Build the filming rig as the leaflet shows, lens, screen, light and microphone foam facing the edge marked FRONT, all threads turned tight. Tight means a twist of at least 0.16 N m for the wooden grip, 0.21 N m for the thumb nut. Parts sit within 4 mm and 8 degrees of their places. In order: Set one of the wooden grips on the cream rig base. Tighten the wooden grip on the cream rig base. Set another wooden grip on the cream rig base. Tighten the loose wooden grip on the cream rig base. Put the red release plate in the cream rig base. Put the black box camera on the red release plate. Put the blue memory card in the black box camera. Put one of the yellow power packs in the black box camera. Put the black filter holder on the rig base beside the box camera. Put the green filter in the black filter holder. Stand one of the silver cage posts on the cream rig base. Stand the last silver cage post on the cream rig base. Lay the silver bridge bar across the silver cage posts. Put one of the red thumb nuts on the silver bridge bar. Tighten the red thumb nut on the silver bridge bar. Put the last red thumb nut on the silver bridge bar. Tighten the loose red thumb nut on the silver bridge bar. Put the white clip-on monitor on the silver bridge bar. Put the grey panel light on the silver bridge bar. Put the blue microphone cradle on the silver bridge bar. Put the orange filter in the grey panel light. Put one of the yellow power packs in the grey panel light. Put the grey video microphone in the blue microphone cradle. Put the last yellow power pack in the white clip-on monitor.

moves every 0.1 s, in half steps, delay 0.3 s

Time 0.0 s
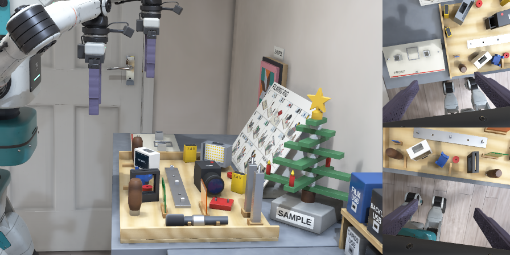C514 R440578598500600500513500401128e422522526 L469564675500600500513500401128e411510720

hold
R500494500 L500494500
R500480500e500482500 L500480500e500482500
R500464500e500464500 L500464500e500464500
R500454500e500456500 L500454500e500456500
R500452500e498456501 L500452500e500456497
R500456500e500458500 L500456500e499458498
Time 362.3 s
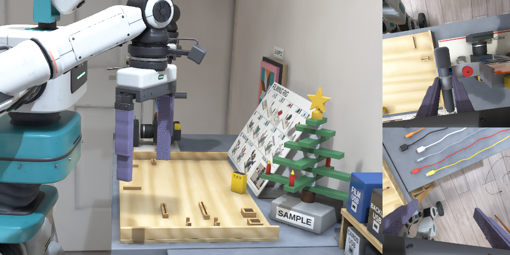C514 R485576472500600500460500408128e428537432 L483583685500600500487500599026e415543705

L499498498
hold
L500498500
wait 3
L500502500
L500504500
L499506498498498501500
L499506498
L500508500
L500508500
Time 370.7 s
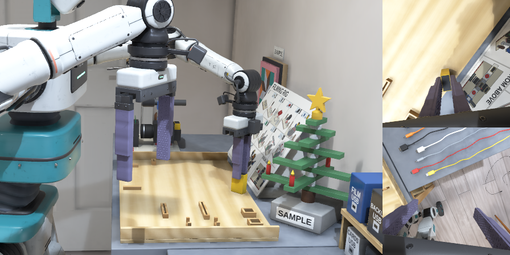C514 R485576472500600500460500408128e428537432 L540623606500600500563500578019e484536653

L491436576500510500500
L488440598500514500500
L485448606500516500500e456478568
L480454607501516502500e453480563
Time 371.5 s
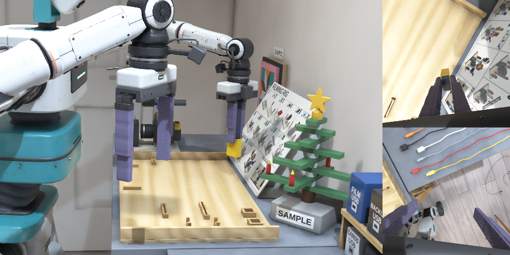C514 R485576472500600500460500408128e428537432 L536601636501600500574500567019e469526676

L466454606500514500500
L462454604500516500500
L459454603501516502500
L458454602503516500500e450496530
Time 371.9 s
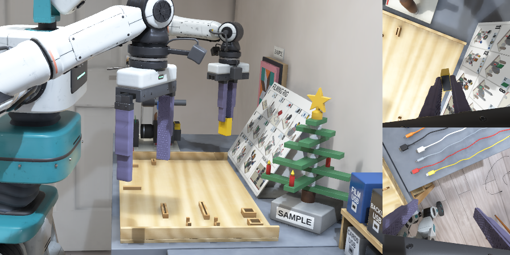C514 R485576472500600500460500408128e428537432 L529591660500600499581500558019e457526687

L457454600503516500500e451496526
L453454601501514502500e456500522
L448456599501514502500
L447456598501514502500
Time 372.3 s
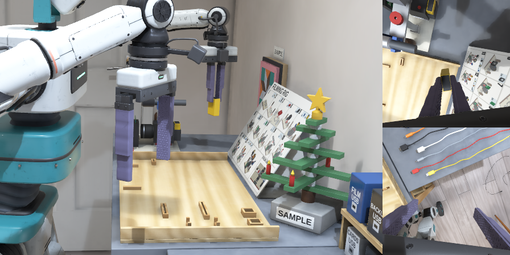C514 R485576472500600500460500408128e428537432 L520581683501600500588500547019e445526695

L446454596501514502500
L445452595501516502500
L442454594503516500500
L439456594503514500500
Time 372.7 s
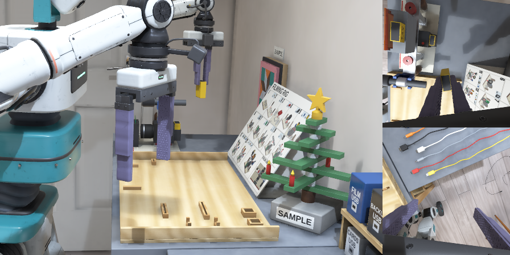C514 R485576472500600500460500408128e428537432 L509571705500600499593500537019e437527699

L436460594503514500500e482476499
L435470595503514500500e482472496
L432480595503514500500e488480497
L431500590501514502500
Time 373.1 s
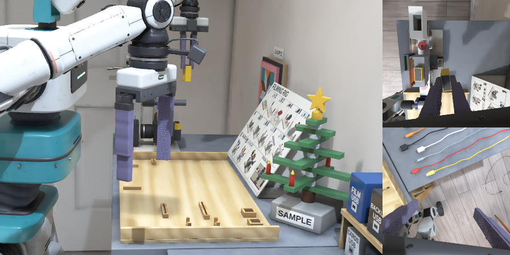C514 R485576472500600500460500408128e428537432 L495561725501600499596500526019e432525699

L435514582504512502500
L453526560504508502500
L473532537503506500500
L490524516
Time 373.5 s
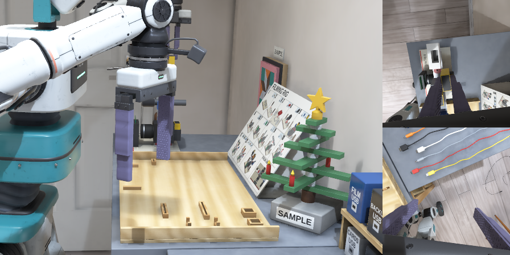C514 R485576472500600500460500408128e428537432 L480559745501600498599499516019e429523700

L497512505
L501504502
hold
hold
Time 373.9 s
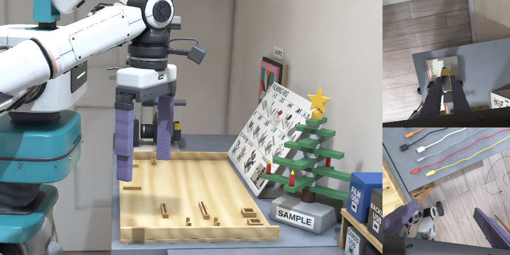C514 R485576472500600500460500408128e428537432 L475565752500600500599500512019e427526701

L500500500
hold
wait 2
L502502499
L502504499498500501500
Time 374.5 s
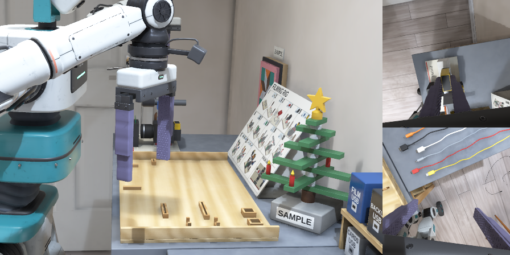C514 R485576472500600500460500408128e428537432 L475566752500600500599500512019e427526701

L500506497
L500506497
L500508500
L500510500
L500510500
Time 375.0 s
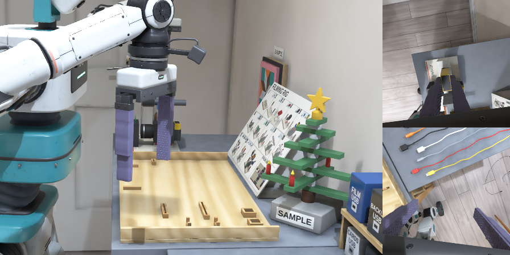C514 R485576472500600500460500408128e428537432 L475567752500600499599500512019e427527701

L500510500
L500510500
L500510500
L500510500
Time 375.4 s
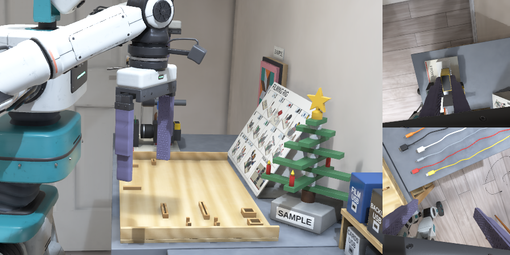C514 R485576472500600500460500408128e428537432 L475569752500600499599500512019e426528702

L500510500
L500510500
L500510500
L499510498
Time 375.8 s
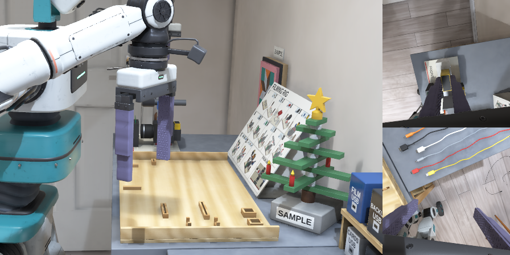C514 R485576472500600500460500408128e428537432 L475572752500600499599500512019e425530702

L499510498
L500510500
L500510500
L500510500
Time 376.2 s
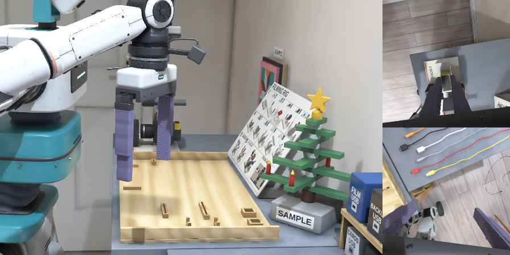C514 R485576472500600500460500408128e428537432 L475574752500600500599500512019e424532703

L500510500
L500510500
L500508500
L500504500
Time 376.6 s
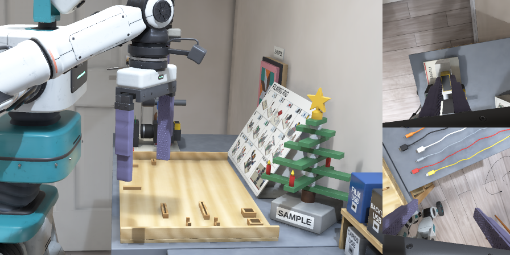C514 R485576472500600500460500408128e428537432 L475576752500600499599500512019e423533703

hold
hold
L500504500500500500515
hold
hold
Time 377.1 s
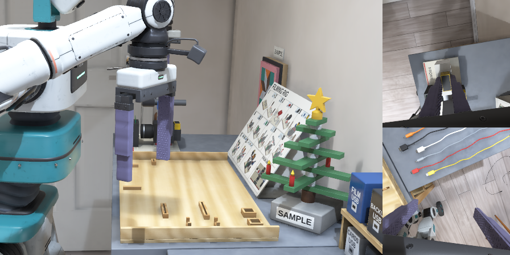C514 R485576472500600500460500408128e428537432 L475577752500600500599500512019e423533703

L500502500
hold
hold
L500476500
